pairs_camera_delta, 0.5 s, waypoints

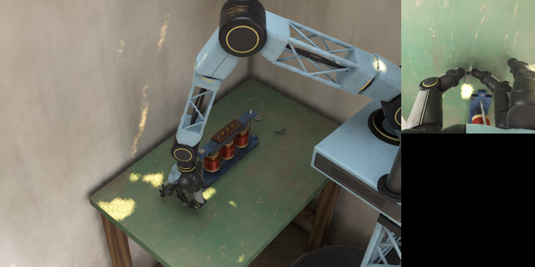R -41 234 1802, 2 71 70, -74 -46 49, 12, tips 0 -19 175, 30 95 176, 0 17 177, -30 97 176. Camera 2269, -1 -71 -70

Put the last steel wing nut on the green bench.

position x=+1 y=+11 z=+12 rotation rx=+0.0 ry=-0.1 rz=+0.1 grip=-12 thumb thumb_x=+0 thumb_y=+6 thumb_z=-2 index index_x=+0 index_y=+1 index_z=+0 middle middle_x=+0 middle_y=-9 middle_z=-3 ring ring_x=+0 ring_y=+0 ring_z=+0
